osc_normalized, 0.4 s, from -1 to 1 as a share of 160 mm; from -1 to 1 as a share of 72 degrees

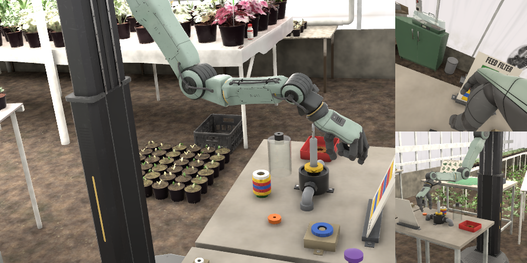R 761 -75 139, 2 22 -97, 99 -12 -1, 39, tips 20 16 148, 20 95 150, 8 53 89, -13 48 80. Base. Camera 973 -1481 815, -41 83 -37, 91 40 -9

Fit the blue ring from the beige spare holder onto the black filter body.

[-0.027, -0.591, -0.127, -0.004, 0.000, -0.230, 0.32, 0.000, 0.000, 0.000, 0.000, 0.000, 0.000, 0.000, 0.000, 0.000, 0.000, 0.000, 0.000, 0.000, 0.000, 0.000]
